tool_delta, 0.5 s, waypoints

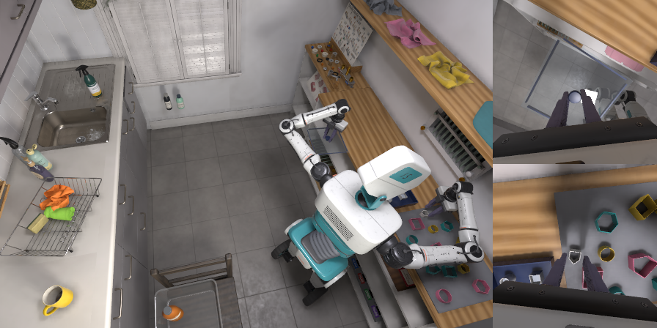R 1058 1341 614, 0 100 0, -4 0 -100, 41. L 532 1240 1030, 0 100 -1, 73 0 -68, 29. Base. Camera 1408, 3 83 56, 100 -4 0

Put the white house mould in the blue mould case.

R501500539500500500500 L500500499500500500490 B500500500
